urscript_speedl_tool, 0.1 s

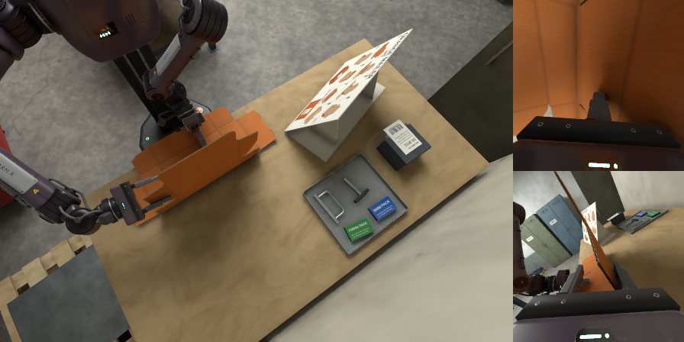R -265 738 197, 86 18 48, 37 43 -82, 56. L -181 888 397, 45 57 -69, -31 82 47, 0. Base. Camera 1786, 1 95 32, 100 -1 0

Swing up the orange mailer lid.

speedl(in_tool([-0.063, -0.106, -0.004, -0.25, -0.28, -0.58]), a=5) # right
rq_move(127) # right
speedl(in_tool([0.000, 0.000, 0.000, 0.00, 0.00, 0.00]), a=5) # left
rq_move(255) # left
set_base([0.000, 0.000, 0.00])
